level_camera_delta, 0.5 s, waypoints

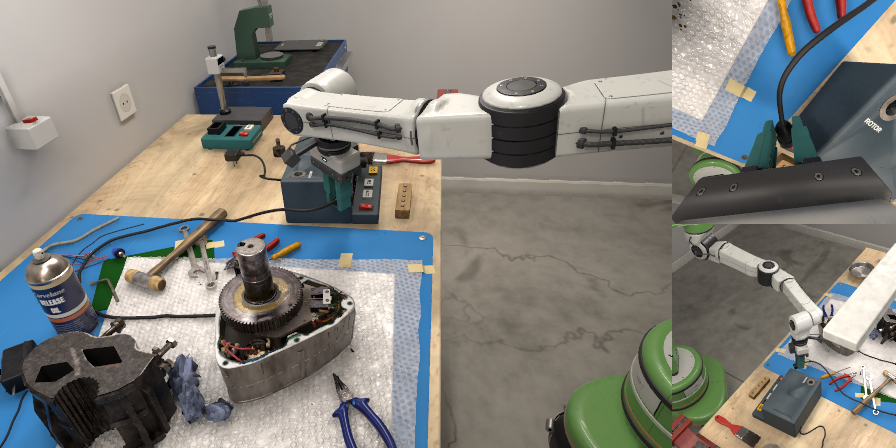R -27 486 795, 1 99 11, -62 -8 78, 24. Camera 1487, -4 57 82, 100 7 0

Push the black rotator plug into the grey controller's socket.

R484424525465528550476
